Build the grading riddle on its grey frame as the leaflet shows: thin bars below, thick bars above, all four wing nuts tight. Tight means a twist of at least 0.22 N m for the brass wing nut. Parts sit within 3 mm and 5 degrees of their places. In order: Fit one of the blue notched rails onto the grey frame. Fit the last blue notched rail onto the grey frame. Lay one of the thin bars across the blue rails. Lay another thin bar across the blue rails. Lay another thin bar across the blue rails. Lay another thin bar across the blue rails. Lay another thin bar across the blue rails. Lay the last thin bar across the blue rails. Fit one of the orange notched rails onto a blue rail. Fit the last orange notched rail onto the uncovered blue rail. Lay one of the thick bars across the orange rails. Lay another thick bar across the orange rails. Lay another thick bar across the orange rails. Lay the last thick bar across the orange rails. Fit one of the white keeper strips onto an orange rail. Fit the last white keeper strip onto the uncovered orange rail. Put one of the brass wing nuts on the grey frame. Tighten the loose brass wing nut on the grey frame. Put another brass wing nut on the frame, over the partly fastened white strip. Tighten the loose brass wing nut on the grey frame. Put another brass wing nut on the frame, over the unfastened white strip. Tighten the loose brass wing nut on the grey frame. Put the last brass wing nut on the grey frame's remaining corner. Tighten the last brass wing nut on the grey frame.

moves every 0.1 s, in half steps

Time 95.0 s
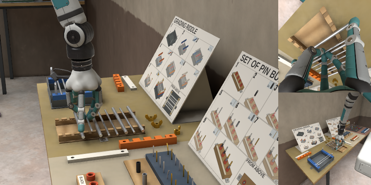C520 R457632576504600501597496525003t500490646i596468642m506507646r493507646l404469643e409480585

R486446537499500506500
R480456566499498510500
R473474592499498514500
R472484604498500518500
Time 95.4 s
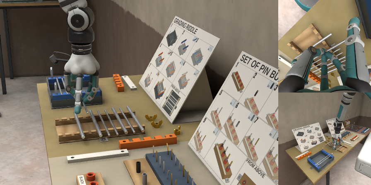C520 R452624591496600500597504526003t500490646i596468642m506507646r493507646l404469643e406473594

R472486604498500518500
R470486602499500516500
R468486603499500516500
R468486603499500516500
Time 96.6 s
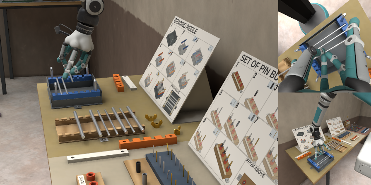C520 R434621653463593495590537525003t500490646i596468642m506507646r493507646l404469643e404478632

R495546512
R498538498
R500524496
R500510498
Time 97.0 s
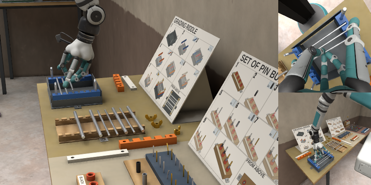C520 R434629654462593495589538525003t500490646i596468642m506507646r493507646l404469643e407485635

hold
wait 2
R498498496
R498500496
R500506496
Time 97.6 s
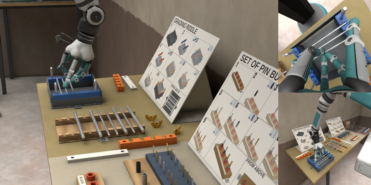C520 R434629654463593495589537525003t500490646i596468642m506507646r493507646l404469643e407485635

R500514496
R501514494
R501510492
R501504494498500498500
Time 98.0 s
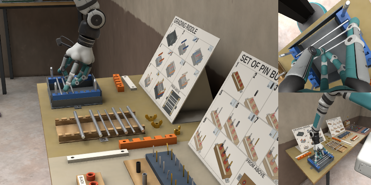C520 R435632653463593495589537525003t500490646i596468642m506507646r493507646l404469643e409487635

R498502496496500498500
R498502498494498497500
R500502498494500499500
R500502498496500500500
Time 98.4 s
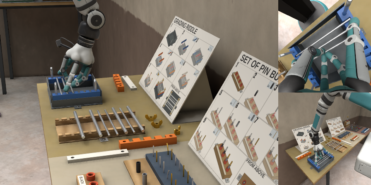C520 R435633653464593492590537524003t500490646i596468642m506507646r493507646l404469643e409488636

R498502500496500500500
hold
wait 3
R498500496
hold
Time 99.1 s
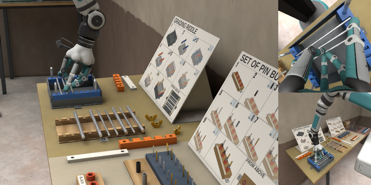C520 R435633653464593490590538523003t500490646i596468642m506507646r493507646l404469643e408488637

R498500496
R498500496
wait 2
Rt500503499i502500499m497498499r502498499l498499499
Rt500499500i501500500m499500500r500499500l499500500
R500494496m500501500r500501500
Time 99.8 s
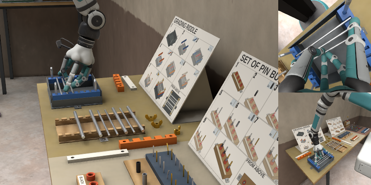C520 R435633653464593490590538523005t500490646i597468642m507508646r493508646l404469643e409488636

R504484498m501501499r500501499
R506464499i499500500
R504444500t500499500i505498497m500501500r500501500l493498496
R507436485500500498500i511497492l491497493
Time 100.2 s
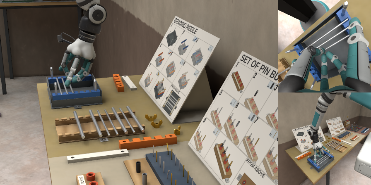C520 R436627653464593490590537523006t500489646i597468642m508509646r493509646l404469643e406484635

R518440457502500496500t500498501i511497492m500501501r500501501l487495490
R529458430503500494500i509497493r500501501l488496490
R536484411503500490500i507498494m500501500l491497492
R541502403503500490500i505498495r500501500l495498495
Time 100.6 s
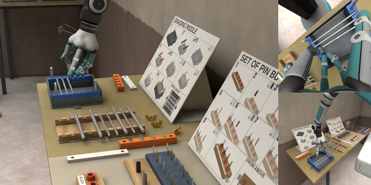C520 R442618640468594492591533524009t500487647i610464632m508510647r492510647l391465632e405476626

R541508401503500490500l497499497
R542508399501500490500i503499497
R540508399501500490500i503499498
R539506401501500488500
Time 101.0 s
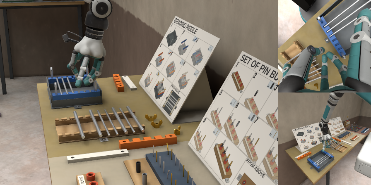C520 R451620619475597494593526524010t500487647i610464631m508510646r492511647l388464629e408477614

R541506401503500488500i502500498l499500500
R541506401503500488500i502500498
R541508401501500490500
R539506405501500490500
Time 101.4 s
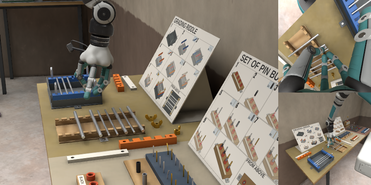C520 R460622599482598496595518525010t500487647i612464629m508510646r492511647l387464629e410479602

R536506411501500490500
R531504425501500490500
R524504438501500492500
R516502455501500494500
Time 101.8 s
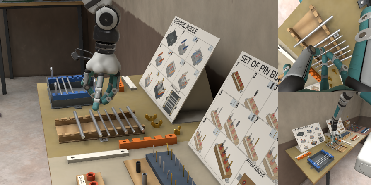C520 R467623584488599497596512525010t500487647i613464629m508510646r492511647l387464629e412482592

R511500471
R505498484
hold
hold
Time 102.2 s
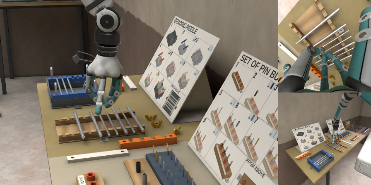C520 R469624578490599497596511525010t500487647i613464629m508510646r492511647l387464629e412483590

hold
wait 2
R498498504
hold
hold
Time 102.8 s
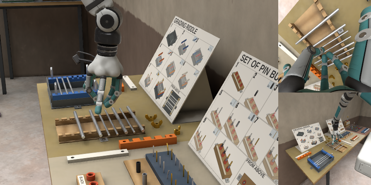C520 R469624578490599497596511525010t500487647i613464629m508510646r492511647l387464629e412483590

hold
R498508500
R498518500
R498528498
